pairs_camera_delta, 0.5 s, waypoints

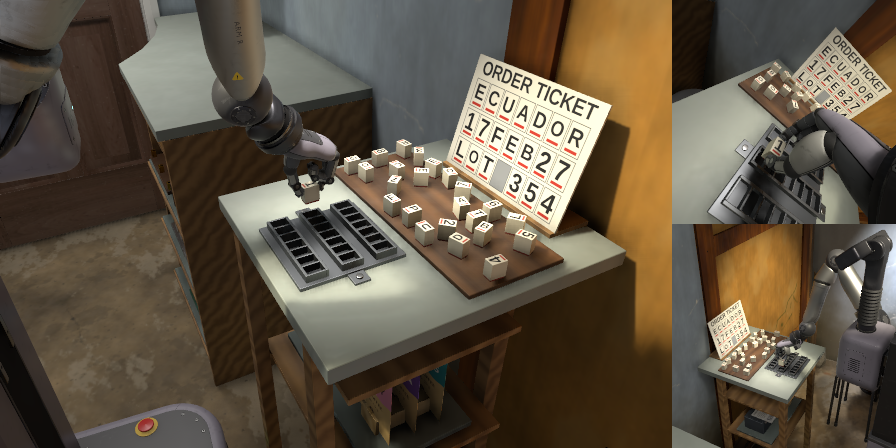R -37 -55 798, -5 73 68, 89 -27 36, 11, tips 12 22 104, 13 54 105, 5 37 56, -8 35 49. Base. Camera 1261, -2 -83 -55

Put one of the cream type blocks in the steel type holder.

position x=+1 y=+10 z=+5 rotation rx=+0.0 ry=-0.4 rz=-0.2 grip=-11 thumb thumb_x=+1 thumb_y=+6 thumb_z=-1 index index_x=+1 index_y=-6 index_z=-2 middle middle_x=+0 middle_y=+0 middle_z=+1 ring ring_x=+0 ring_y=+0 ring_z=+1 | base forward=+0 left=+0 turn_left=+0.0
